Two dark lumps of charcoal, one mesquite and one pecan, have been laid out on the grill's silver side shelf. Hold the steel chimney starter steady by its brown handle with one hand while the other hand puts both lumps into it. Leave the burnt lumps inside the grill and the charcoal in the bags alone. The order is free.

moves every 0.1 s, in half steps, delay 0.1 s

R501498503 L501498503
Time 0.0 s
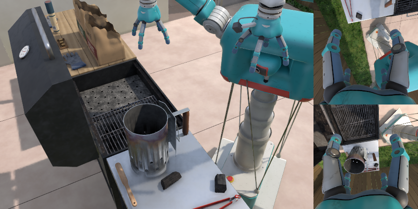C542 R488637499499600500587501451126t500427623i572500623m500572623r428500623e497604569 L568619433499600500413499550126t500573623i573500623m500427623r427500623e629595460

hold
R498500499501500503500
R496502499502500507500 L500496500
R493506495503500514500
R490510492504502518500
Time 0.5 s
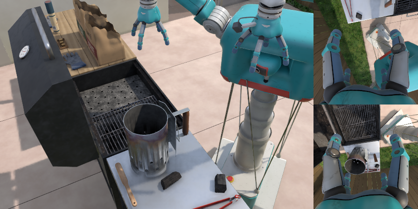C542 R487637499495600501587504451126t500427623i572500623m500572623r428500623e497604568 L568619433499600500413499550126t500573623i573500623m500427623r427500623e629595460

R485512488502502522500
R478512483500502528500
R470510472495502530500
R463506461489502534500
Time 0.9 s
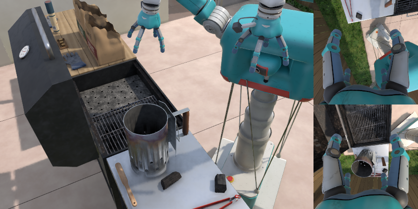C542 R481641495475597501583522449126t500427623i572500623m500572623r428500623e498602565 L568619433499600500413499550126t500573623i573500623m500427623r427500623e629595460

R456500447483502539500
R450494434477502538500
R450488423473498539500
R452484416469494542500
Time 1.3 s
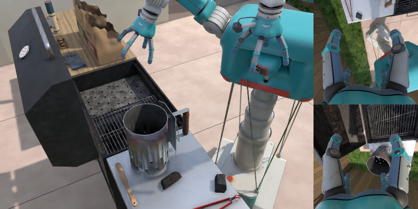C542 R472640482452587490575535445126t500427623i572500623m500572623r428500623e498601561 L568619433499600500413499550126t500573623i573500623m500427623r427500623e629595460

R459478405469488544500
R470474399467480543500
R485472392467472541500
R502474387468466539500
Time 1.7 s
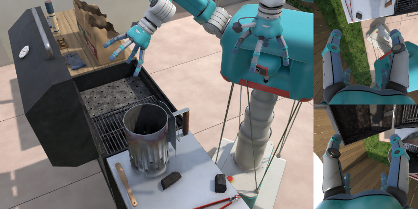C542 R463635460431563465569545443126t500427623i572500623m500572623r428500623e498600553 L568619433499600500413499550126t500573623i573500623m500427623r427500623e629595460

R521476382469458537500
R543486379473450533500
R566496382479444528500e499512452
R588504386481438527500e502512449
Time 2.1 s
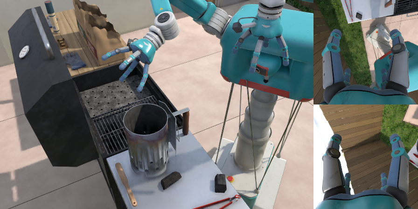C542 R470632434435535432574552457126t500427623i572500623m500572623r428500623e498602543 L568619433499600500413499550126t500573623i573500623m500427623r427500623e629595460

R603498391485432524500e506510451
R611488398487430523500e513506449
R612482412493430523500e519502449
R615494426504432525500e523500449
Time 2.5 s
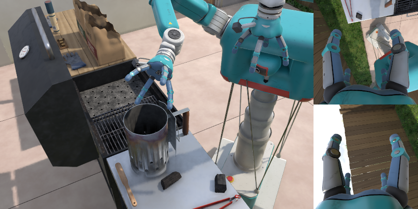C542 R496631407478517404576565494126t500427623i572500623m500572623r428500623e501604529 L568619433499600500413499550126t500573623i573500623m500427623r427500623e629595460

R610514445514436525500e525500452
R599536463524442526500
R585556478534448530500
R569568492539454532500e528506455
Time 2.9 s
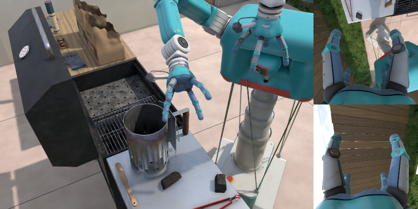C542 R516637399512530405559574531126t500427623i572500623m500572623r428500623e505604521 L568619433499600500413499550126t500573623i573500623m500427623r427500623e629595460

R548574503543464533500e524508458
R525580514549472535500e526510459
R507574522548480537500e527508461
R488568526548490537500e529508464
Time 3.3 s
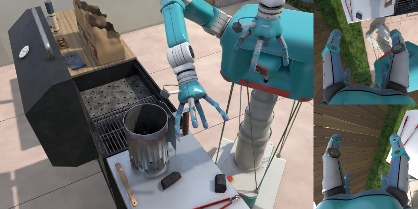C542 R525655400522564426528568567126t500427623i572500623m500572623r428500623e511605512 L568619433499600500413499550126t500573623i573500623m500427623r427500623e629595460

R474558529545496538500e528508466
R465546530543502540500e527510467
R459534529538506540500e526510471
R455520528535508539500e525508473
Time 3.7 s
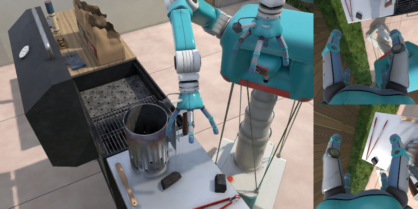C542 R518668406501588452510548587126t500427623i572500623m500572623r428500623e517607504 L568619433499600500413499550126t500573623i573500623m500427623r427500623e628596460

R455510528530512535500e522508476
R459502525524514533500e520508480
R464498523521512529500e518510481 L501498503
R469492520518512526500e516508485
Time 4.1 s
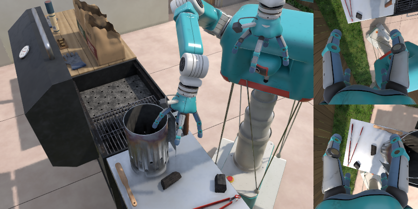C542 R508671412474592472508531595126t500427623i572500623m500572623r428500623e522609499 L568619433499600500413499550126t500573623i573500623m500427623r427500623e629595460

R475490516513512522500e516506487
R480488514510510519500e512504490
R486490510507506515500e507504492
R491492507503504510500
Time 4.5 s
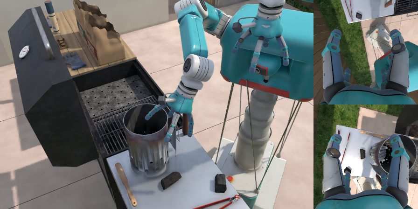C542 R502669415458589484511523597126t500427623i572500623m500572623r428500623e525610496 L568619433499600500413499550126t500573623i573500623m500427623r427500623e629595460

hold
hold
hold
hold
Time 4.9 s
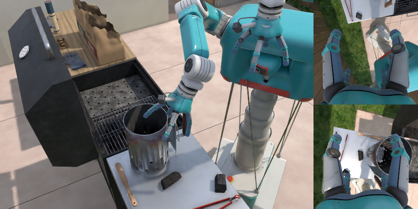C542 R501669416455588485512522597126t500427623i572500623m500572623r428500623e525610496 L568619433499600500413499550126t500573623i573500623m500427623r427500623e629595460

hold
R501494503
hold
hold
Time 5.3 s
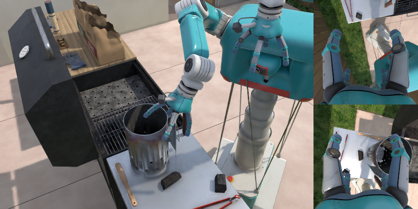C542 R501668416455588485512522597126t500427623i572500623m500572623r428500623e525610496 L568619433499600500413499550126t500573623i573500623m500427623r427500623e629595460

hold
R501514503502500501500t500508500i492500500m500492500r508500500 L498516506506494507500t500492500i491500500m500509500r509500500
R503534503t500512500i488500500m500488500r512500500e485520494 L494534511510488514500t500488500i488500500m500512500r512500500e549474478
R504556501t500511500i489500500m500489500r511500500 L493548514514484520500t500489500i489500500m500511500r511500500e563476462
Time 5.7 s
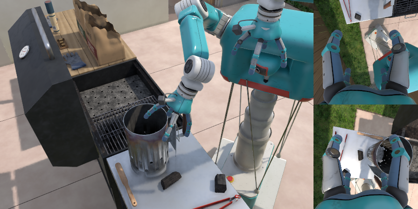C542 R501671416455588486511522597124t500431624i568500624m500568624r432500624e525610496 L567622433496600503412495547123t500569624i568500624m500432624r432500624e631594459

R502570501t500509499i490500499m500490499r510500499 L489558519519484524500t500491499i490500499m500510499r510500499
R501584503t500506500i490500500m500490500r510500500 L488564521521482525500t500494500i489500500m500511500r511500500
R503594503t500505500i496500500m500496500r504500500e485542484 L488562521519480524500t500495500i489500500m500511500r511500500
R503598503t500505500i496500500m500496500r504500500e481552482 L488562521518480526500t500495500i495500500m500505500r505500500
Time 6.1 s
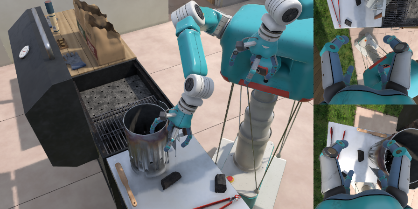C542 R501687416455588486512522597099t500443623i555500623m500555623r445500623e522617494 L564635437478597514409475533098t500557623i555500623m500445623r445500623e644590452

R503600503t500499501i493500500m500493500r507500500 L488564521520480527500t500494500i496500500m500504500r504500500
R506594502t500511501i475500498m500475498r525500498 L489564519521482525500t500501500i494500500m500506500r506500500
R506590502t500502500i499500500m500499500r501500500 L489564519519482524500t500489500i476500497m500524497r524500497
R503582503t500512499i488500499m500488499r512500499 L486564520518480526500t500497500i499500500m500501500r501500500
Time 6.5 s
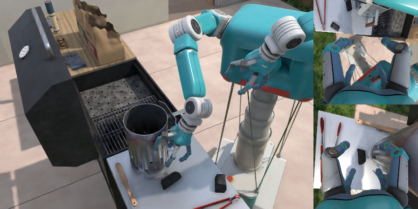C542 R502709417455588486512522597080t500449624i542500623m500542623r458500623e519628490 L561649442458588524412454515088t500553623i548500623m500452623r452500623e652590445

R499572502t500497499i512500500m500512500r488500500e494554487 L486564520518480526500t500488499i490500499m500510499r510500499
R497560501e491552490 L487564518519482524500t500502500i512500501m500488501r488500501
R496550500 L487562518519482524500
R496540499 L486564520520480527500
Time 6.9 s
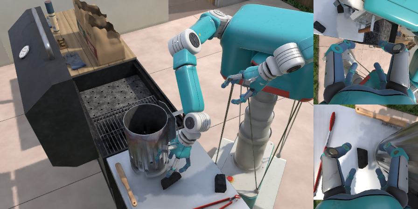C542 R502725417456588486512522597087t500449623i549500623m500549623r451500623e518639487 L557663446440575528422438496074t500546623i542500623m500458623r458500623e656594437

R496530499 L486564520520480527500t500502500
R496514500 L486564520518482526500
L485564522518482526500
R501496503 L487564523519482524500
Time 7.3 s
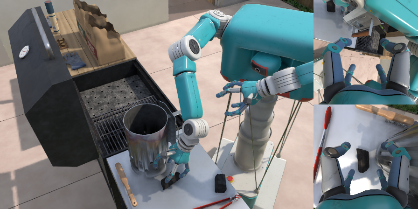C542 R501731416456588486512522597091t500448623i552500623m500552623r448500623e519645486 L553679451421555527439425473085t500549623i549500623m500451623r451500623e655612422

L485564522519482524500e491622443
L483566522518480526500
L484564520518480526500
L481562523518482526500
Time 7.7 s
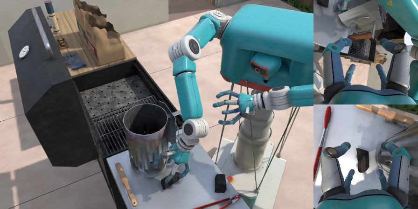C542 R501731416456588485512522597091t500448623i552500623m500552623r448500623e519644486 L549693455409535521459421454085t500549623i549500623m500451623r451500623e653640412

L474560522521482525500
L468556518521482525500
L464554516518480526500
L460546515517482523500
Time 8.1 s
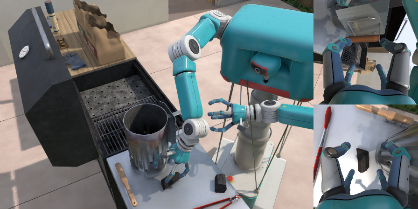C542 R501731416456588486512522597091t500448623i552500623m500552623r448500623e519644486 L543704458402518513478423440085t500549623i549500623m500451623r451500623e652666412

L457536512518484522500
L461526507515488518500
L471516504510490512500
L483506504
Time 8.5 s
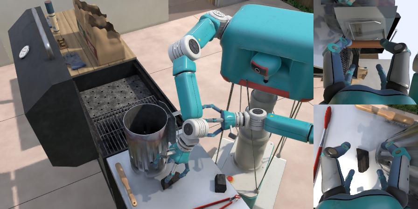C542 R501731416456588486512522597091t500448623i552500623m500552623r448500623e519644486 L535712459400502503496429430085t500549623i549500623m500451623r451500623e649692421

L496500505501498503500
hold
L502498501
R500500500t500506500i496500500m500496500r504500500 L497496501t500495500i496500500m500504500r504500500
